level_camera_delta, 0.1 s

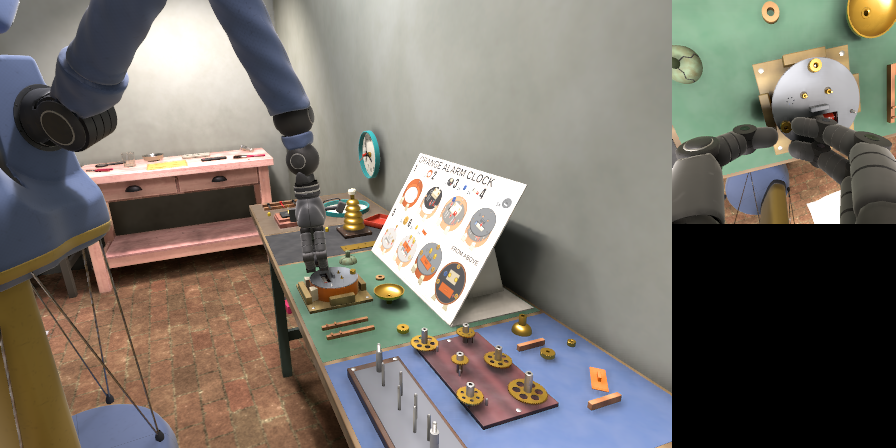R -67 429 959, 7 99 -8, 2 -8 -100, 13, tips 0 -18 159, 15 17 161, -15 17 160. Base. Camera 1281, -2 32 95, 100 6 0

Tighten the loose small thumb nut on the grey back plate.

R501500497497453504500t500500500i500500500m500499500 B500500500
